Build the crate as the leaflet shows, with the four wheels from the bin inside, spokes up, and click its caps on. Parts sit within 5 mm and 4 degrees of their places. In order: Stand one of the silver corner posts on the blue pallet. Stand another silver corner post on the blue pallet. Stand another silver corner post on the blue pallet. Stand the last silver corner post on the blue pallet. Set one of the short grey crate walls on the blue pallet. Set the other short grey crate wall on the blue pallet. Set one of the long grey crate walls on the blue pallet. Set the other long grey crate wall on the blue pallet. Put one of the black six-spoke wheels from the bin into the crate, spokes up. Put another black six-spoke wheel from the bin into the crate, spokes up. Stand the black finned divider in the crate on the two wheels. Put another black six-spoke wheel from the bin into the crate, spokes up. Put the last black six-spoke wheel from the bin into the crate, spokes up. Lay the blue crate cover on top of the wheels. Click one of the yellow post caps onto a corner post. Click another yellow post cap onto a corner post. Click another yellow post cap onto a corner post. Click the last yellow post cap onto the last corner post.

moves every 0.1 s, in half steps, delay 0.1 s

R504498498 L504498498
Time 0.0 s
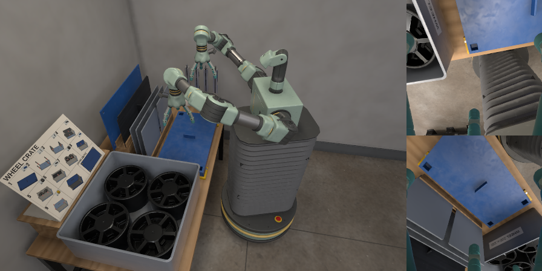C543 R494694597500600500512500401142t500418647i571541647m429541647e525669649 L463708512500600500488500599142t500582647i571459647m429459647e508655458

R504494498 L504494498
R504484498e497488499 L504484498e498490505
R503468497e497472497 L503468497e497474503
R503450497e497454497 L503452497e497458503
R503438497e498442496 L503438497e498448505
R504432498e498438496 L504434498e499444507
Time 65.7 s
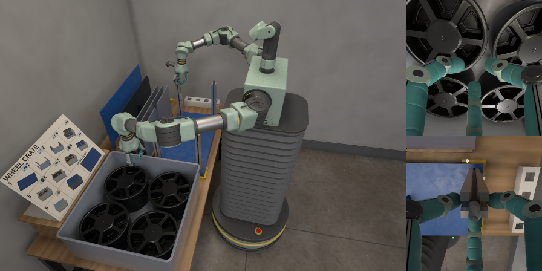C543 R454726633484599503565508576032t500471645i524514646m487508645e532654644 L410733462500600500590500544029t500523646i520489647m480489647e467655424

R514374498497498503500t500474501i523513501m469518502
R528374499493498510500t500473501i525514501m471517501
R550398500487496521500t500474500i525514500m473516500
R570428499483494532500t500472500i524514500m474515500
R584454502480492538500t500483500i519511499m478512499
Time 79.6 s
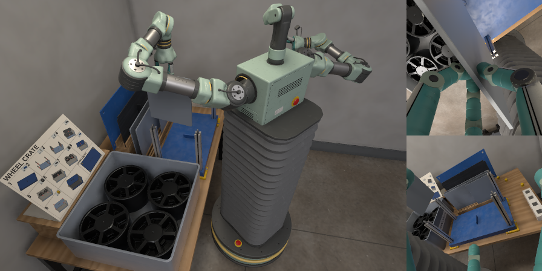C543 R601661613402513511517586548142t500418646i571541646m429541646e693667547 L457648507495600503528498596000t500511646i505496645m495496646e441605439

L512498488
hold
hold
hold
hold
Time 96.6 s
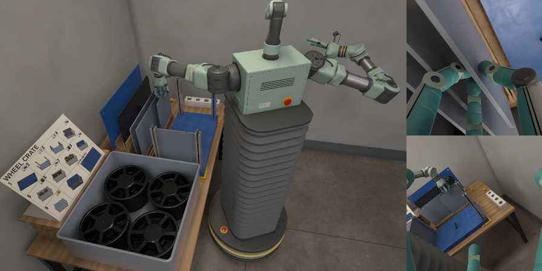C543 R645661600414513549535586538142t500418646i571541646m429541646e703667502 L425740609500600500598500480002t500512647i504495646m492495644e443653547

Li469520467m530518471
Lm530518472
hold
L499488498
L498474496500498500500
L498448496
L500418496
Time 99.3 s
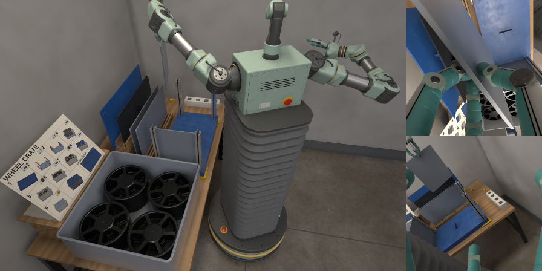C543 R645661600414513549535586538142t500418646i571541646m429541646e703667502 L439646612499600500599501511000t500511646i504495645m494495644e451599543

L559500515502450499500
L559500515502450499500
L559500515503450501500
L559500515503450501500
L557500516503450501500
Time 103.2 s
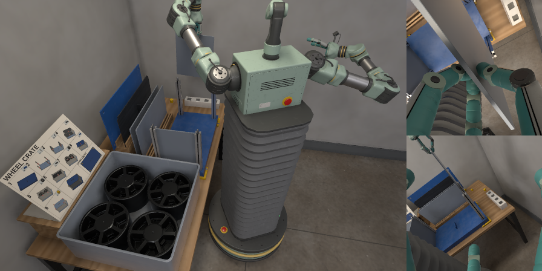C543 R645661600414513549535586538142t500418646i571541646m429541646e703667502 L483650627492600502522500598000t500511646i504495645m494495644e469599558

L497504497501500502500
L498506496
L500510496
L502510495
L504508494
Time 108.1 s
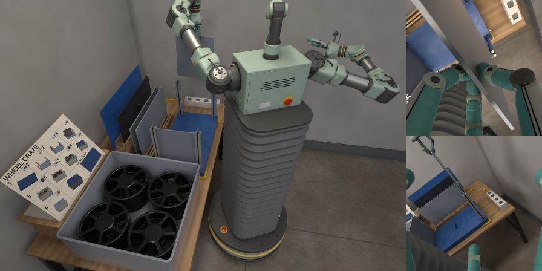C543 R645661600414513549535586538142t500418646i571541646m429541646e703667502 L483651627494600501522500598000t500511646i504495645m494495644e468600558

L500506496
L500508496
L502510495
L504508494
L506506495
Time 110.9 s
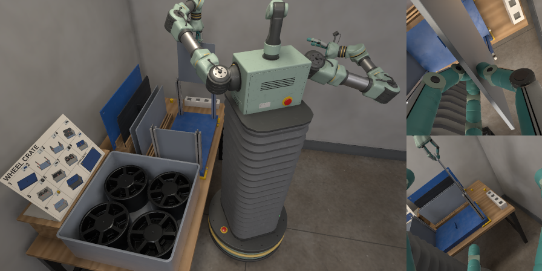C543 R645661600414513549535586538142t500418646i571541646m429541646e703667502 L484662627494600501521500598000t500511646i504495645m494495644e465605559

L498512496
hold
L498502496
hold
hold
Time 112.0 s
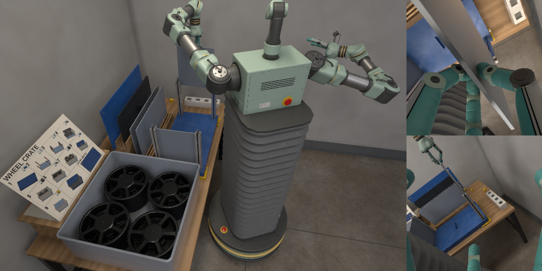C543 R645661600414513549535586538142t500418646i571541646m429541646e703667502 L482669627496600501521500598000t500511646i504495645m494495644e462610559

L490538498500500496500
L490542498500500496500
L492550497
L494558496
L498564496
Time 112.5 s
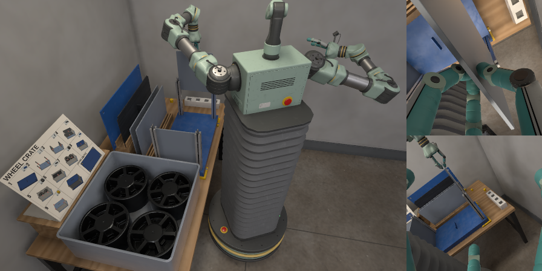C543 R645661600414513549535586538142t500418646i571541646m429541646e703667502 L481679627500600501522499598000t500511646i504495645m494495644e459617559

L498566496
L500568496
L498568496
L498568496
L498568496
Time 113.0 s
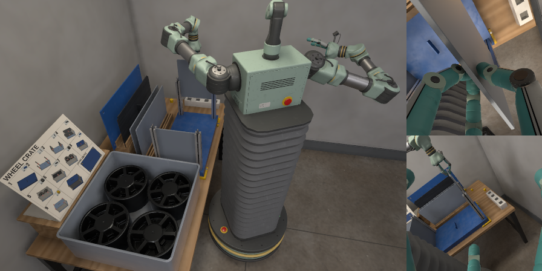C543 R645661600414513549535586538142t500418646i571541646m429541646e703667502 L481694627500600500522500598000t500511646i504495645m494495644e457626560

L498568496
L498568496
L498568496
L499568498
L499568498
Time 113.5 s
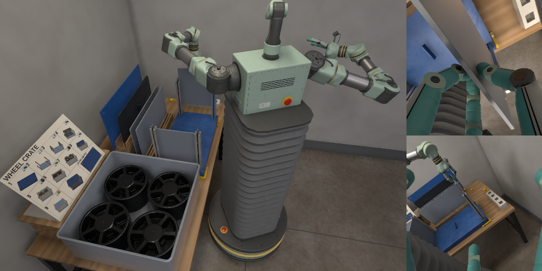C543 R645661600414513549535586538142t500418646i571541646m429541646e703667502 L481709627500600500521500598000t500511646i504495645m494495644e457635562

L501568497
L501568497
L500566496
L498556496
L498544496
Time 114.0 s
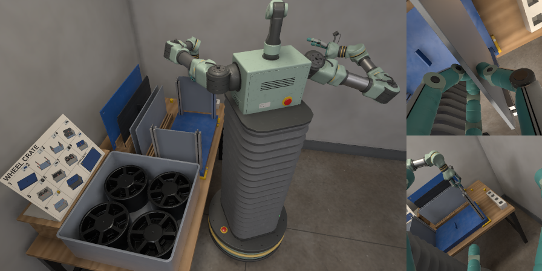C543 R645661600414513549535586538142t500418646i571541646m429541646e703667502 L481724627500600500521500598000t500511646i504495645m494495644e459645563

L499532498
L499526498
L499516498
L498508496
hold
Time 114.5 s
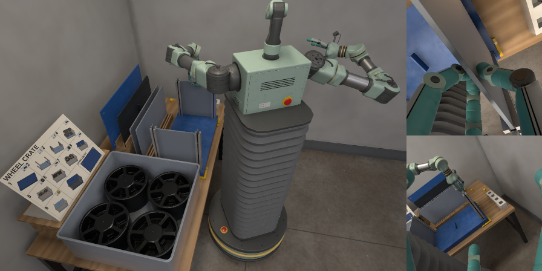C543 R645661600414513549535586538142t500418646i571541646m429541646e703667502 L481731627500600501521499598000t500511646i504495645m494495644e460648563

hold
L498498496t500484491i482512486m517510488
L498496496t500501500i499500500m501500500
Lt500501500i501499500m499499500
L498490496t500502500i502499500m498499500
L498470496t500503499i503499499m497499499
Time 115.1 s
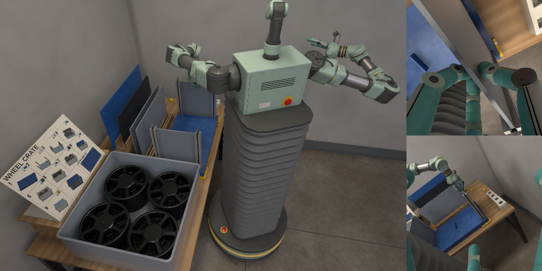C543 R645661600414513549535586538142t500418646i571541646m429541646e703667502 L481730627500600501521499598006t500514646i506494646m492494644e460648563

L499442498t500508500i510495500m493497501
L498410496t500510500i514494500m491496502
L495390494500504500500t500506501i511496501m492496502
L478394481500514500500m494497501
L458416469500526500500
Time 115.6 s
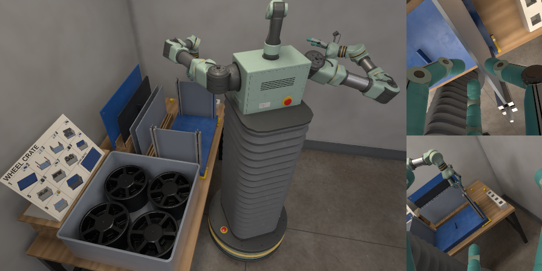C543 R645661600414513549535586538142t500418646i571541646m429541646e703667502 L480714627500600501524499597027t500523647i519489646m482489646e457637561

L437450456500538500500i501500500m498499501
L427478449499544498500
L424494447499546498500
L424500447500548500500
L424500447500548500500
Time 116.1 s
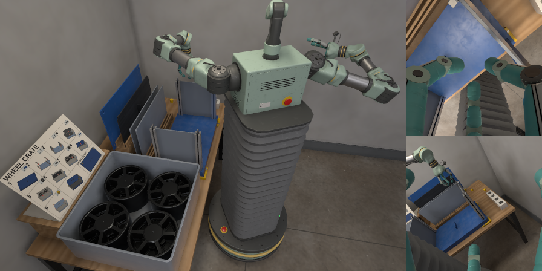C543 R645661600414513549535586538142t500418646i571541646m429541646e703667502 L466708617500600501551499586029t500523647i519489646m480488647e446632551

L425500446498548501500
L424500447498548501500
L424500447500548500500
L423502445500548500500
L423502445500546500500
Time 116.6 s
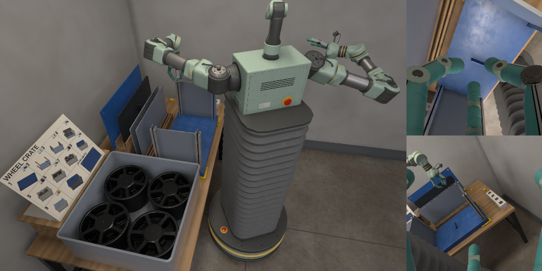C543 R645661600414513549535586538142t500418646i571541646m429541646e703667502 L450709607500600501578499563029t500523647i519489646m480488647e436631539

L424500447500546500500
L424500447500548500500
L424500447500548500500
L424502447500548500500
L424502447500548500500
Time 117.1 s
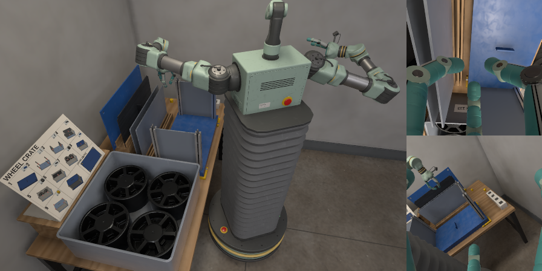C543 R645661600414513549535586538142t500418646i571541646m429541646e703667502 L434709596501600501594499533029t500523647i519489646m480488647e430631527

L424500447500548500500
L424500447501548502500
L424502447499546503500
L425510446499546503500
L429520449500546500500
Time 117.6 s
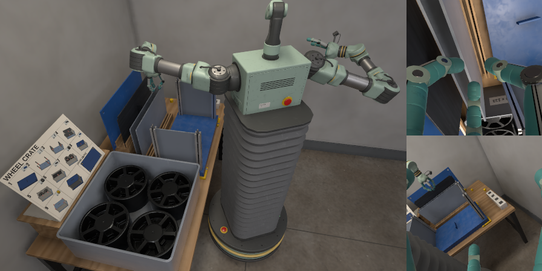C543 R645661600414513549535586538142t500418646i571541646m429541646e703667502 L418710585500600500600500500029t500523647i519489646m480488647e426632517

L441550456500538500500
L455578468500528500500
L474584481500516500500
L487570490500508500500e505532520
L498542496e505514515
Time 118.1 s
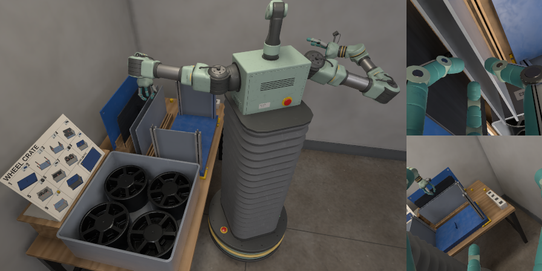C543 R645661600414514549535586538142t500418646i571541646m429541646e703667502 L410724579501600500598499481029t500523647i519489646m480488647e425639515

Le502506510
hold
hold
hold
hold
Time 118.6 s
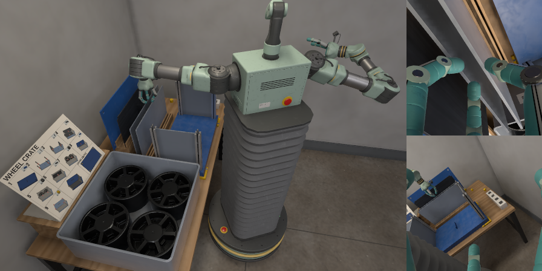C543 R645661600414513549535586538142t500418646i571541646m429541646e703667502 L410726579500600500598500480029t500523647i519489646m480488647e425639516

hold
hold
L503496501
hold
hold
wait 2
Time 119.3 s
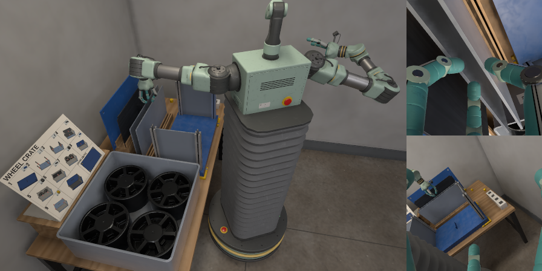C543 R645661600414513549535586538142t500418646i571541646m429541646e703667502 L410726580500600500598500480029t500523647i519489646m480488647e425639516

L501514497
L501532497
L501552497
L501560497
L501558497501500502500
L503546497
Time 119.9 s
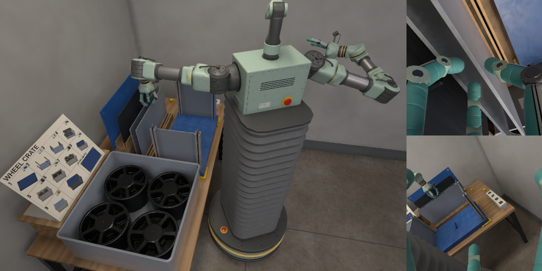C543 R645661600414513549535586538142t500418646i571541646m429541646e703667502 L410735580501600500598499480029t500523647i519489646m480488647e426644519

L501526497
hold
L501502497500500500500
hold
L501498497
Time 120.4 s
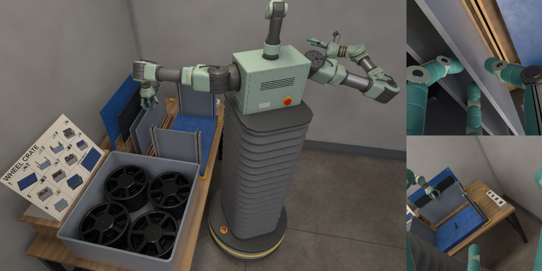C543 R645661600414513549535586538142t500418646i571541646m429541646e703667502 L410740580500600500598500480029t500523647i519489646m480488647e426646520

hold
Lt500494500i496502500m505503500
hold
Lt500494500i496503500m505503500
Lt500494500i496503500m505503500
Lt500494500i496503500m505503500
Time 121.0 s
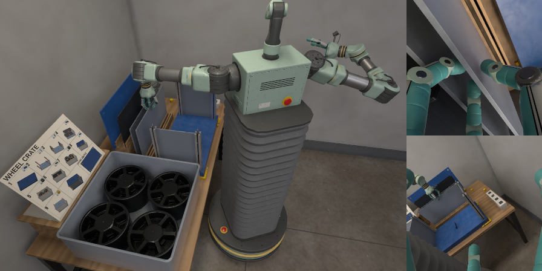C543 R645661600414513549535586538142t500418646i571541646m429541646e703667502 L410740579500600500598500480018t500516647i516491647m485491647e426646520

Lt500494500i496502500m505503500
Lt500494500i495502500m505504500
Lt500500499i495503500m501501499
Li495504500
Li494504499
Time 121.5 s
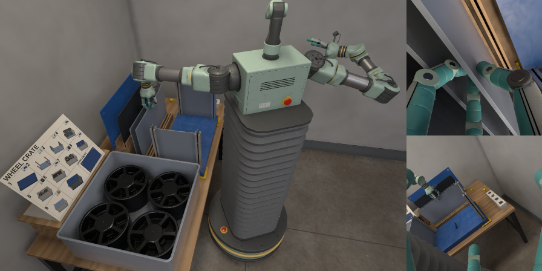C543 R645661600414513549535586538142t500418646i571541646m429541646e703667502 L410740579500600500598500480009t500513648i511493648m489493648e426646520

Li494504499
Lt500492497i491506495m508505496
Lt500481490i479514483m522513485
Lt500471481i469520469m532519472
Lt500469478i468521465m531519470
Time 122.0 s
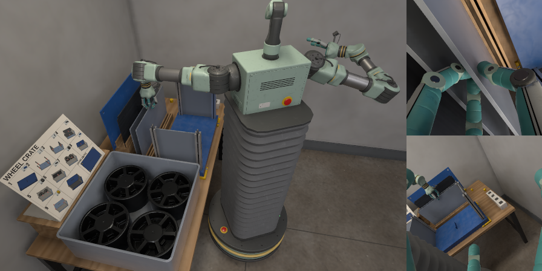C543 R645661600414513549535586538142t500418646i571541646m429541646e703667502 L410740580500600500598500480002t500512647i505495646m493495645e426646520

Li468520467m531519470
L499488498
L499474498t500471479
L501450497
L501422497
L504394498t500471480i468521467
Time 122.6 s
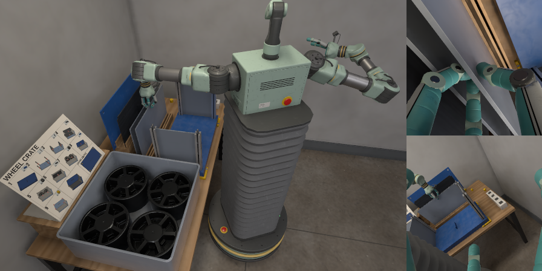C543 R644661600414514549535586538142t500418646i571541646m429541646e703667502 L410736579500600500598500480000t500511646i504495646m494495644e425643518

L504374498
L507364497
L514360496
L519360494
L524360494e503434483
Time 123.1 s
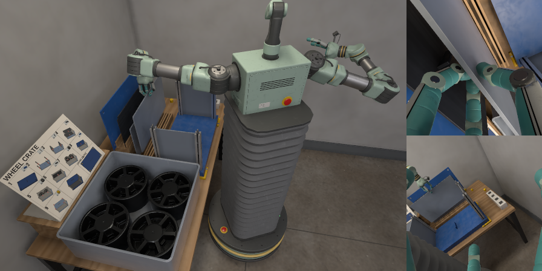C543 R645661600414513549535586538142t500418646i571541646m429541646e703667502 L411713579500600500598500480000t500511646i504495646m494495644e424633513

L525360493
L525360493
L525360493
L525360493e512448497
L525360493
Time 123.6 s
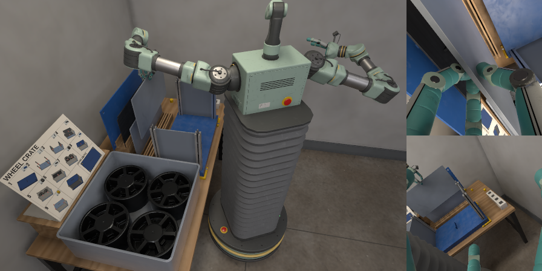C543 R645661600414513549535586538142t500418646i571541646m429541646e703667502 L416682578500600501598500480000t500511646i504495646m494495644e425618508

L526360495
L528360494
L535364491
L554384484500500500500
L580420478504500498500
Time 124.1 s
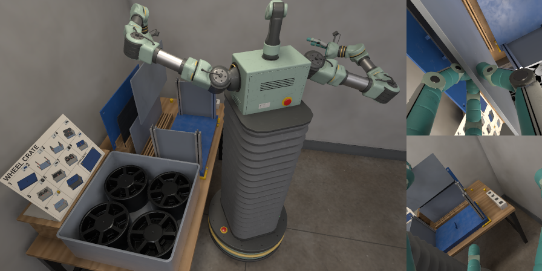C543 R645661600414513549535586538142t500418646i571541646m429541646e703667502 L421657577500600500598500480000t500511646i504495646m494495644e429608508

L589458473
L580484473505500498500
L556496479
hold
hold
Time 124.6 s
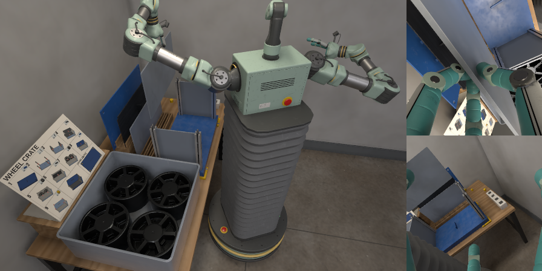C543 R645661600414513549535586538142t500418646i571541646m429541646e703667502 L437647573500600503598500480000t500511646i504495646m494495644e429605503

hold
hold
L501496497
hold
hold
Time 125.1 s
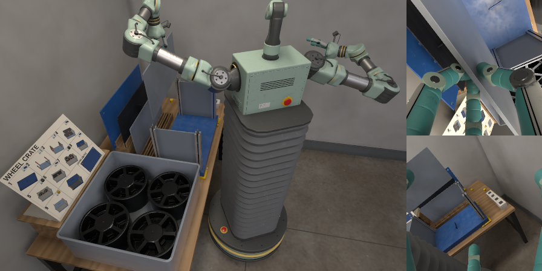C543 R645661600414513549535586538142t500418646i571541646m429541646e703667502 L438647573501600503598500480000t500511646i504495646m494495644e429605503

hold
L502496495
hold
hold
L501496497
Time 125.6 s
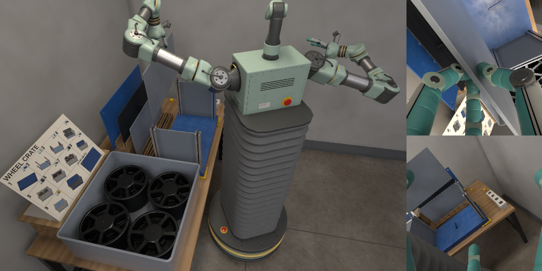C543 R645661600414513549535586538142t500418646i571541646m429541646e703667502 L438648573501600503598500480000t500511646i504495646m494495644e429605503

hold
hold
hold
L501498497
L501500497
L500504496
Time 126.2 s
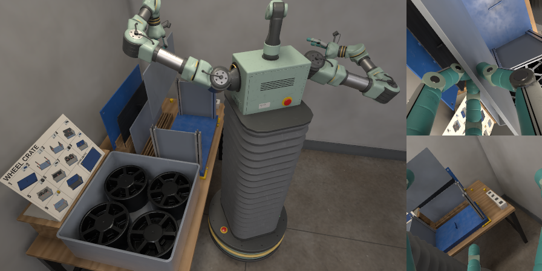C543 R645661600414513549535586538142t500418646i571541646m429541646e703667502 L438648573501600503598500480000t500511646i504495646m494495644e429605503

L498508496
L498510496500502500500
L499510498
L499508498
L501506497
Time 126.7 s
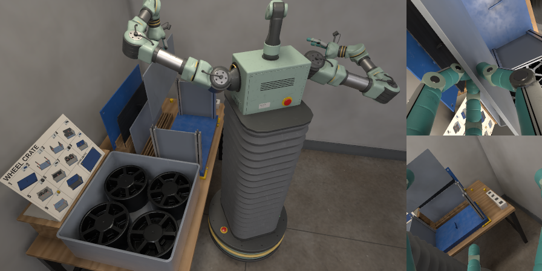C543 R645661600414513549535586538142t500418646i571541646m429541646e703667502 L438650573501600503598500480000t500511646i504495646m494495644e428606503

L501504497
L501504497
L501506497502500499500
L500508496
L499510494
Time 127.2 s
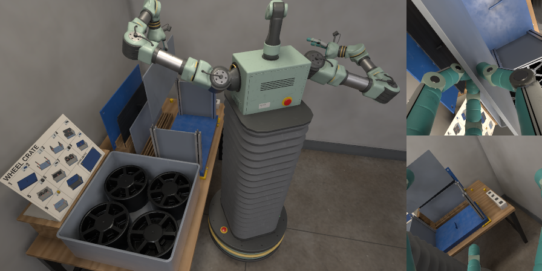C543 R645661600414513549535586538142t500418646i571541646m429541646e703667502 L438652573501600503598500479000t500511646i504495646m494495644e428608502

L499510492
L498510490
L499508492
L500510496
L502510499
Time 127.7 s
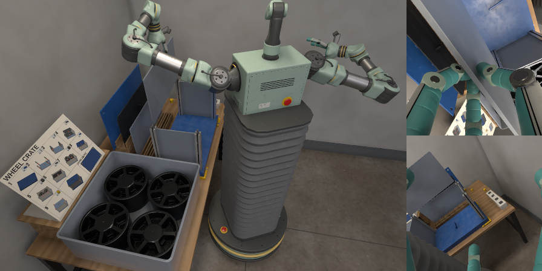C543 R645661600414513549535586538142t500418646i571541646m429541646e703667502 L437655572501600504598500479000t500511646i504495646m494495644e427610501

L503510501
hold
hold
L501498497
hold
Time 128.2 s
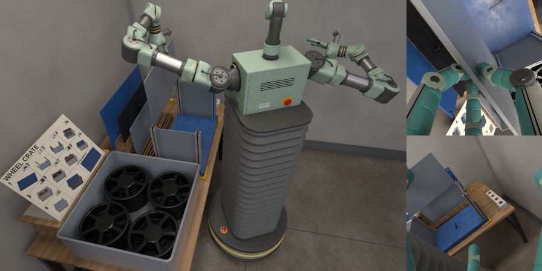C543 R645661600414513549535586538142t500418646i571541646m429541646e703667502 L438657572501600504598500479000t500511646i504495646m494495644e426611501

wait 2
L499496498
L497498499
L497500499
L497506497
L498508496
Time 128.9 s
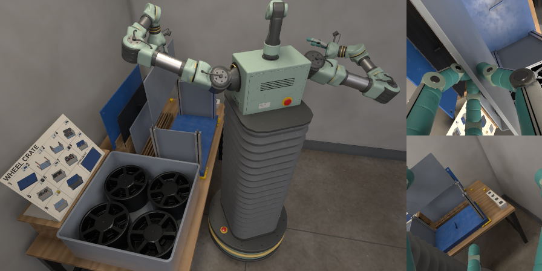C543 R645661600414513549535586538142t500418646i571541646m429541646e703667502 L437658573501600504598500479000t500511646i504495646m494495644e426611502

L500510496
L502510495
L504510494
L504510494
L502510495
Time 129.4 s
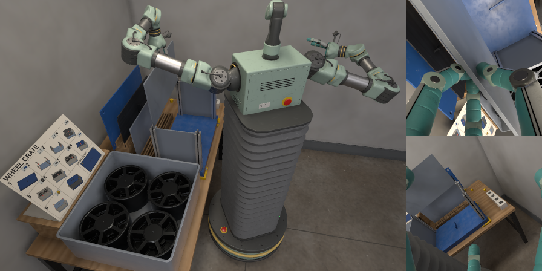C543 R645661600414513549535586538142t500418646i571541646m429541646e703667502 L437661572501600504598500479000t500511646i504495646m494495644e426613501

L501510497
L501510497
L501510497
L501510497
hold
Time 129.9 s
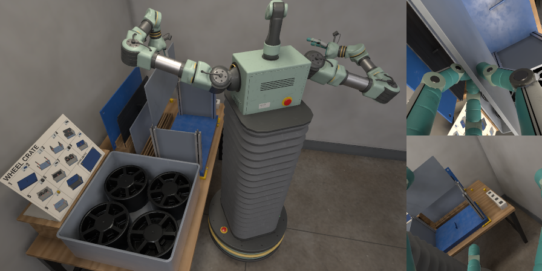C543 R645661600414513549535586538142t500418646i571541646m429541646e703667502 L437664572501600504598500479000t500511646i504495646m494495644e425614501

hold
hold
L501498497
L500508500
L501522502498500501500
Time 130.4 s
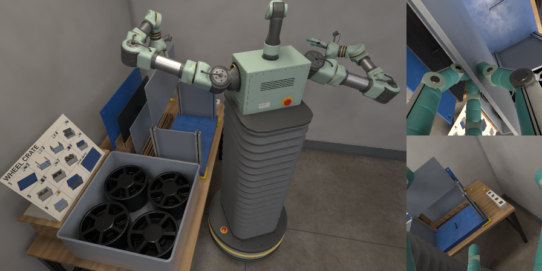C543 R645661600414513549535586538142t500418646i571541646m429541646e703667502 L437665572501600504598500479000t500511646i504495646m494495644e425615501

L501532502
L502536504496500502500
L502536504
L502536504496502502500
L503538501
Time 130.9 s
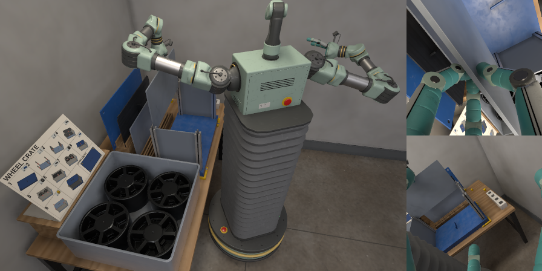C543 R645661600414513549535586538142t500418646i571541646m429541646e703667502 L437673573500600501598500479000t500511646i504495646m494495644e425617503

L503540501
L502548499
L500556500500500500500
L499564498
L499566498
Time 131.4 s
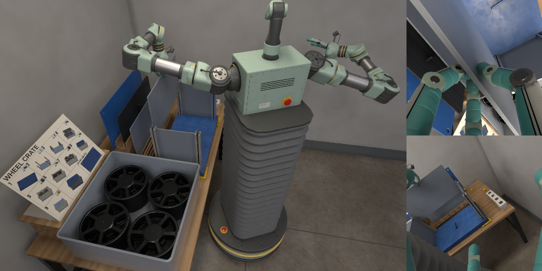C543 R645661600414513549535586538142t500418646i571541646m429541646e703667502 L438684574500600500598500479000t500511646i504495646m494495644e424622505

L501566497
L501566497
L500566496
L500566496500500500500
L500566496
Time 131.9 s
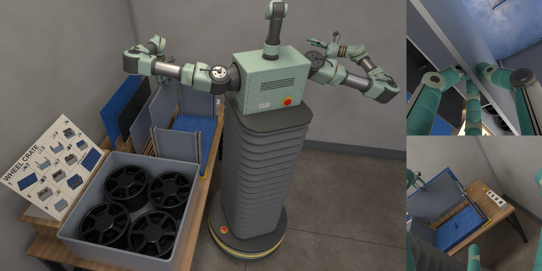C543 R645661600414513549535586538142t500418646i571541646m429541646e703667502 L438699574500600500598500479000t500511646i504495646m494495644e423628506

L501566497
L501566497
L501566497
L501566497e503524521
L499566498e503524521
